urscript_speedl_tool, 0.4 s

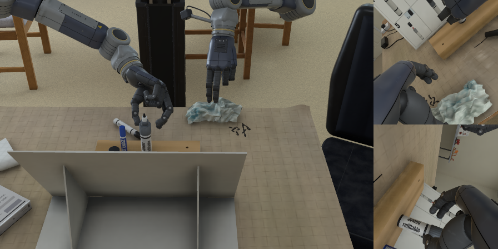R -97 713 959, -9 47 -88, 99 0 -10, 36, tips 15 21 124, 24 72 125, 6 73 125, -10 40 65, -21 39 60. L 70 721 1121, -1 100 0, 12 0 99, 84, tips 15 2 125, 23 -97 126, 6 -97 126, -10 -40 66, -21 -39 60. Base. Camera 1691, 0 60 80, 100 1 0

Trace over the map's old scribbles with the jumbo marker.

speedl(in_tool([-0.001, -0.001, 0.041, 0.00, 0.00, 0.00]), a=5) # right
rq_move(159) # right
set_thumb([0.000, 0.000, 0.000]) # right
set_index([0.000, 0.000, 0.000]) # right
set_middle([0.000, 0.000, 0.000]) # right
set_ring([0.000, 0.000, 0.000]) # right
set_little([0.000, 0.000, 0.000]) # right
speedl(in_tool([0.012, 0.004, 0.088, 0.00, 0.00, 0.00]), a=5) # left
rq_move(48) # left
set_thumb([0.000, 0.010, -0.002]) # left
set_index([0.000, -0.001, -0.003]) # left
set_middle([-0.001, 0.004, -0.001]) # left
set_ring([0.000, 0.000, 0.000]) # left
set_little([0.000, 0.000, 0.000]) # left
set_base([0.000, 0.000, 0.000])
